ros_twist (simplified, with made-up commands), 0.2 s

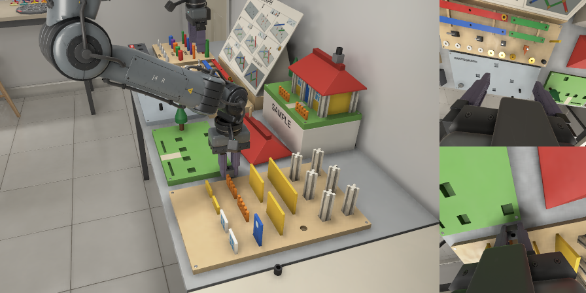R 254 -198 16, 0 0 -100, 100 -4 0, 21. L 299 280 196, 0 0 -100, 0 -100 0, 94. Base. Camera 2 -941 611, 24 80 -55, 95 -30 -1

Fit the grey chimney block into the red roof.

right_twist: {linear: {x: 0.058, y: 0.083, z: 0.154}, angular: {x: 0.00, y: 0.00, z: 0.04}}
right_gripper: {position: 0.000}
left_twist: {linear: {x: 0.000, y: 0.000, z: 0.000}, angular: {x: 0.00, y: 0.00, z: 0.00}}
left_gripper: {position: 0.094}
cmd_vel: {linear: {x: 0.000, y: 0.000}, angular: {z: 0.00}}
